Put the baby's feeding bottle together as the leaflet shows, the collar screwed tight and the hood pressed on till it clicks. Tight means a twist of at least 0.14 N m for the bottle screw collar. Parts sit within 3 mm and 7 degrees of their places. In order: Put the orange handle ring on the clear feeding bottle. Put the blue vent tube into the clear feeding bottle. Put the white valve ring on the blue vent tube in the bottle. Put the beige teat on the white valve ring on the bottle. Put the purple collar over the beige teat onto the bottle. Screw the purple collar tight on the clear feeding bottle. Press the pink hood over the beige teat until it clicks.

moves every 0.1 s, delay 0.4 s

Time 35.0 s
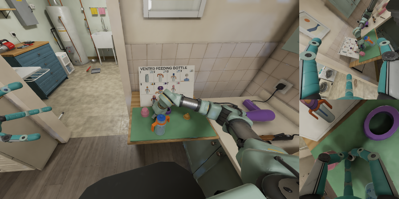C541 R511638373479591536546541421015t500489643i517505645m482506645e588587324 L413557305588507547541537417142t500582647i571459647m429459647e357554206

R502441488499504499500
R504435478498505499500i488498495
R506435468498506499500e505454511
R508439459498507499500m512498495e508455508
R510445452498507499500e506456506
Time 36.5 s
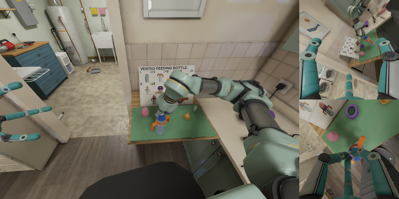C541 R516599343487593535534538414013t500490642i516504645m483505645e592560330 L413557305588507547541537417142t500582647i571459647m429459647e357554206

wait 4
R501500499500500502500
R502500499499500505500
R503501499498500508500
R504501499498500509500
R504502499498500508500
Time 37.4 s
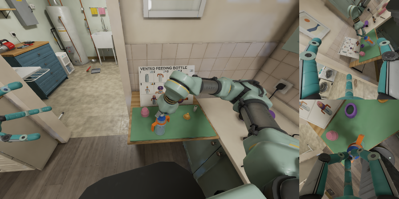C541 R516599342487593535533537413013t500490642i516504645m483505645e591560330 L413557305588507547541537417142t500582647i571459647m429459647e357554206

R503504499
R501505500
R501505500
R500505499
R501506499
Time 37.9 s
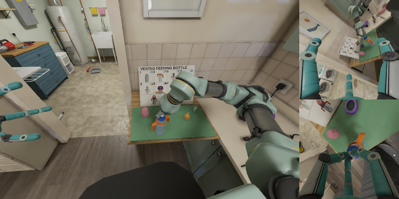C541 R516600342479592532530538412013t500490642i516504645m483505645e596564327 L413557305588507547541537417142t500582647i571459647m429459647e357554206

R501506499
R501506499
R502506499
R501506499
R501505499
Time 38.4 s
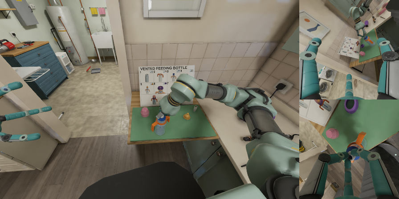C541 R516603342478592532529538412013t500490642i516504645m483505645e597566326 L413557305588507547541537417142t500582647i571459647m429459647e357554206

hold
R501499499
hold
hold
hold
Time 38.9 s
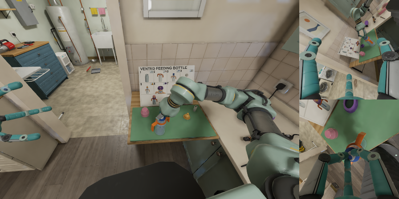C541 R516605342477592532529538412013t500490642i516504645m483504644e598568325 L413557305588507547541537417142t500582647i571459647m429459647e357554207

hold
hold
Ri491499497m509499497
R501499500500501501500i497500499m503500499
Rt500499500i501500500m499500500
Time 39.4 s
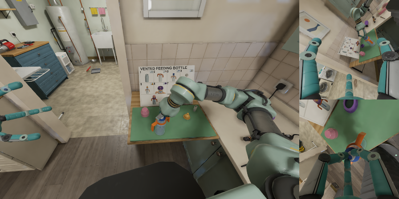C541 R516605342477592532529538412013t500490642i516504645m483504644e597568325 L413557305588507547541537417142t500582647i571459647m429459647e357554206

R502497499t500498500i502501500m498501500
R507487498500501499500t500496500i502502500m497502500
R514478499501502499500t500495501i503502500m497503500
R528483507501506498500t500491502i504505500m496505501
R543498515501511497500t500490503i503506501m498506502
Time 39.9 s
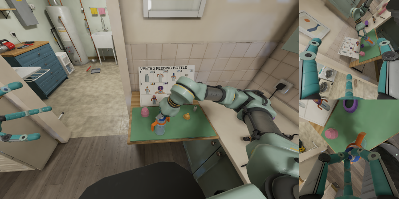C541 R516605342477592532528538412015t500490642i518504645m482504645e598568325 L413557305588507547541537417142t500582647i571459647m429459647e357554206

R554513522501515497500t500491503
R559521526501516497500i501504501m499504501
R559524527502517496500t500497501
R559525527502517496500
R558525526502517496500
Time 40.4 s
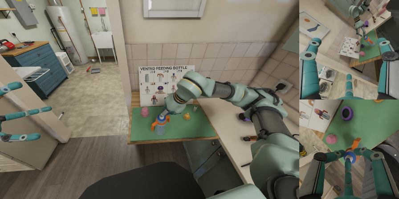C541 R525601345482592534523538410030t500479645i521510646m478510646e603564323 L413557305588507547541537417142t500582647i571459647m429459647e357554206

R556523526502516496500
R551521523502515497500
R544518520501513497500
R534513515501510498500
R524509510501507498500
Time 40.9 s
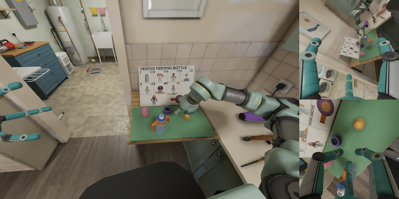C541 R548611356495592539503539408035t500475646i522513646m477512646e616566311 L413557305588507547541537417142t500582647i571459647m429459647e356554206

R514504505
hold
hold
hold
hold
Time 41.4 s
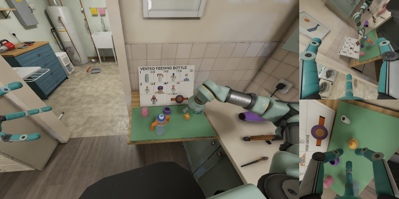C541 R564617363504592540490540409035t500475646i522513646m477513646e622567304 L413557305588507547541537417142t500582647i571459647m429459647e356554206

hold
R499499500
hold
hold
R500499499
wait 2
R501511503t500501500i499499500m502499500
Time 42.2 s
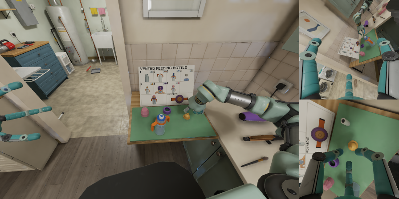C541 R564618364505591540490541409035t500475646i522513646m477513646e622567304 L413557305588507547541537417142t500582647i571459647m429459647e356554207

R501523508t500505499i494497498m506497498
R501533512t500501500i499499500m502499500
R501533513t500505499i494497498m506497498
R502527511500500500500t500501500i500500501m501500500
R502520508t500504499i495497498m506497498
R501512504t500498501i502501502m497502502
hold
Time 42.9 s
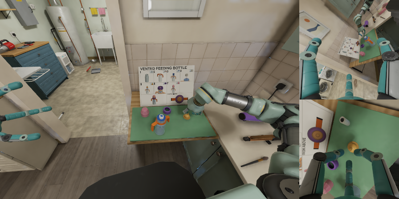C541 R564624366505591540490540409028t500478646i519511645m481511645e621570304 L413557305588507547541537417142t500582647i571459647m429459647e356554207

Rm496502502
hold
Ri501501500
hold
Rt500505500i495497500m505497500
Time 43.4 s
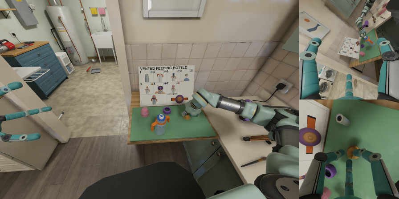C541 R565632369505592540490540409026t500478646i518510646m482511646e619574305 L413557305588507547541537417142t500582647i571459647m429459647e356554206

Ri495497500
Rt500505500
Rt500505500i495497500m505497500
Rt500505500i495497500m505497500
Rt500505500i495497500m505497500
Rt500505500i494497499m505497499
Rt500505500i499500499m501500499
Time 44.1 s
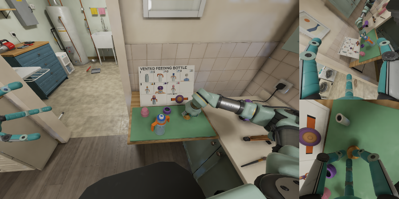C541 R565632369505592540490540409019t500482647i515509647m485509647e619574305 L413557305588507547541537417142t500582647i571459647m429459647e356554206

Rt500501500i497499499m503499499
Rt500504498i492496496m508496496
Rt500507496i486492493m514492493
Rt500510494i483490490m517491490
R499491498i484491490
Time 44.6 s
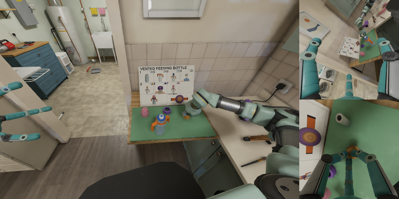C541 R565632369505592540490540409010t500489647i512507648m488506647e619574305 L413557305588507547541537417142t500582647i571459647m429459647e356554206

R496477497500499500500i484492491m516493491
R487463492500496500500
R475454485499493500500
R464452478499489500500
R457452474499487500500
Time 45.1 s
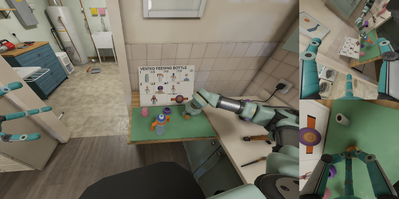C541 R564631369505592540490540409007t500490646i511505647m489505647e619574305 L413557305588507547541537417142t500582647i571459647m429459647e356554206

R454452473498487500500
R454452473498487500500
R454452473498487500500
R454453473498486500500
R453456472498486500500
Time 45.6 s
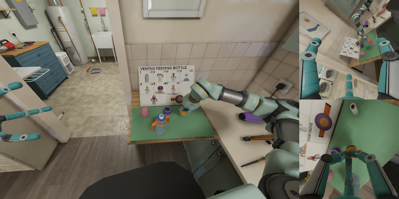C541 R553614362500592540501540408007t500490646i511505647m489505647e617568309 L413557305588507547541537417142t500582647i571459647m429459647e356554206

R451459471498485500500
R452471471499486500500
R455487473499487500500
R463500478499490500500
R473507483499493500500
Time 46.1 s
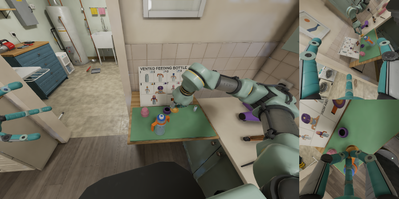C541 R534596352493593537518537409007t500490646i510505647m489505647e607560320 L413557305588507547541537417142t500582647i571459647m429459647e356554206

R484507489499496500500
R492505493
hold
R500500498500499501500
hold
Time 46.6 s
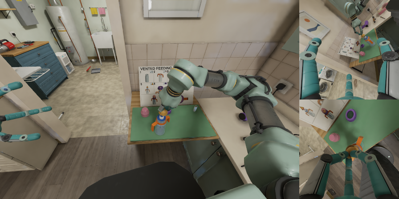C541 R518592343488593534532536412007t500490646i510505647m489505647e593555329 L413557305588507547541537417142t500582647i571459647m429459647e357554206

Ri484493491m517494491
R501499500500500500500
hold
hold
hold
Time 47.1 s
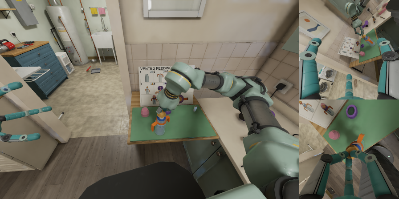C541 R516593341487593533533536413007t500490646i510505647m489505647e590557330 L413557305588507547541537417142t500582647i571459647m429459647e357554206

hold
hold
R502499499
R503499499
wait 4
R501500499499500500500
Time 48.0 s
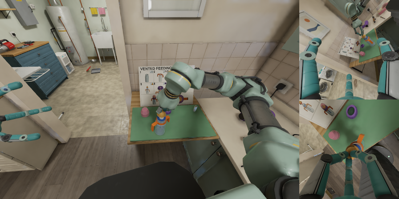C541 R516593342487593533533536413007t500490646i510506647m489505647e590557330 L413557305588507547541537417142t500582647i571459647m429459647e357554206

R501501499498500499500
R501503498496500498500
R501505498496500497500
R501506498
R501506499
R501506499
R501506499
